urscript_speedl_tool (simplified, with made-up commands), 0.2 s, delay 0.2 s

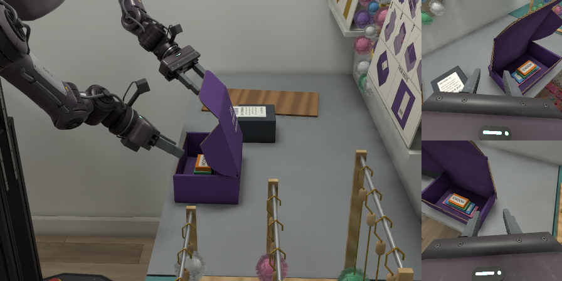R -96 591 1160, 74 62 26, 40 -9 -91, 45. L -32 569 1490, 68 51 -53, -68 18 -71, 45. Base. Camera 767, -1 44 90, 100 2 0

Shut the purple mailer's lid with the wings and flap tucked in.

right: speedl(in_tool([0.011, 0.010, 0.007, 0.04, 0.04, -0.07]), a=5)
right: rq_move(151)
left: speedl(in_tool([-0.001, -0.001, 0.001, 0.00, 0.00, 0.00]), a=5)
left: rq_move(150)
set_base([0.000, 0.000, 0.00])
